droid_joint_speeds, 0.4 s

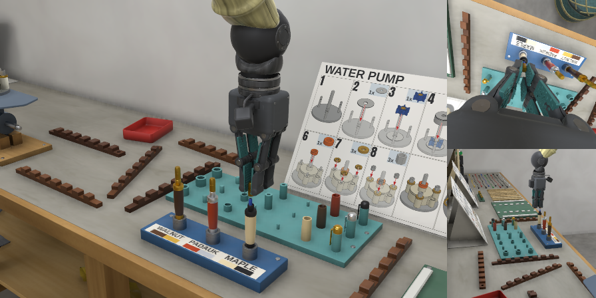R joints 142 15 1 104 -20 -38 -3, 732 -331 161, 0 0 -100, -17 98 0, 9. Torso joints 648. Base. Camera 185 -852 509, 63 69 -37, 74 -67 0

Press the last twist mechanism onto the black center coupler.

[-0.04, 0.00, 0.00, 0.01, 0.00, 0.05, 0.00, 1.00, 0.000, 0.000, 0.000, 0.000]
